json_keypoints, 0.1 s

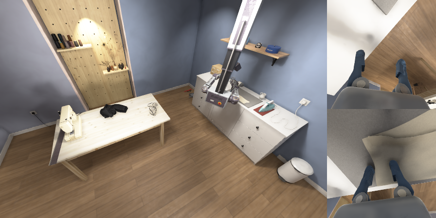R 529 -121 32, -1 0 -100, -45 -89 0, 35. L 500 92 123, 0 0 -100, -100 2 0, 72. Base. Camera -1664 -239 1303, 59 44 -68, 60 -80 0
{"right": {"points": [529.9, -121.4, 152.2, 541.5, -96.4, 32.1, 516.6, -145.9, 32.2]}, "left": {"points": [499.8, 91.8, 243.2, 454.5, 92.7, 123.0, 546.0, 90.7, 123.4]}, "base": [0.0, 0.0, 0.000]}

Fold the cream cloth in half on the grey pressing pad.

{"right": {"points": [529.8, -121.4, 149.0, 541.6, -96.4, 29.0, 516.7, -145.9, 29.0]}, "left": {"points": [499.6, 91.7, 243.2, 454.5, 92.8, 123.0, 546.0, 90.8, 123.5]}, "base": [0.0, -0.1, 0.000]}
